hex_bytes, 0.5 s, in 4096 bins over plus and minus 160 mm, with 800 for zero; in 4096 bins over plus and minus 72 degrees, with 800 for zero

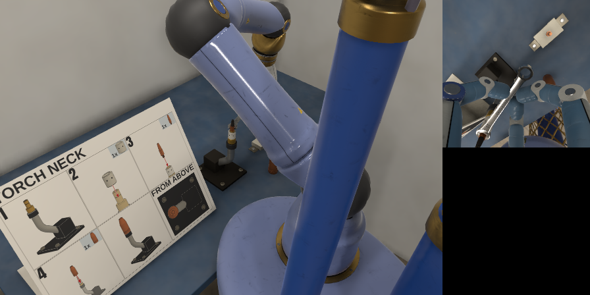R 88 595 855, -13 99 7, 88 15 -45, 6, tips 0 -17 133, 7 5 132, -7 4 132. Base. Camera 1619, 1 65 76, 100 -2 0

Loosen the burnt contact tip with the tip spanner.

7FA71981B7FE7DC6FCFFF800800800800800800800800800800800800
